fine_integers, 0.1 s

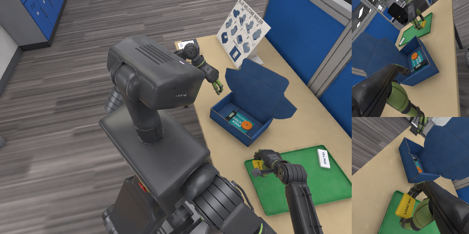R 361 -225 845, -1 0 -100, 65 76 0, 59, tips 15 8 124, 24 82 126, 6 82 125, -10 42 56, -22 41 51. L 494 202 927, 17 1 -99, -17 98 -2, 96, tips 15 12 123, 23 -106 124, 6 -106 125, -10 -40 66, -22 -39 60. Base. Camera -75 -252 1664, 34 48 -81, 75 -66 -7
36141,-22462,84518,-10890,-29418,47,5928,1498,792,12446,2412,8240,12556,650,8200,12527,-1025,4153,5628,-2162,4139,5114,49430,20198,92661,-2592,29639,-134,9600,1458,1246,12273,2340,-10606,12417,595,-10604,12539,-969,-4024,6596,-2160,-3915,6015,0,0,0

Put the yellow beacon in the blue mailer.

39044,-21406,87511,-12569,-28819,73,4426,1591,2312,12348,2336,7520,12459,622,7438,12404,-1012,4343,5535,-2120,4147,5110,49413,20182,92674,-2594,29641,-152,9600,1463,1257,12270,2333,-10622,12439,601,-10624,12536,-970,-4026,6641,-2094,-3868,6043,7,-5,2
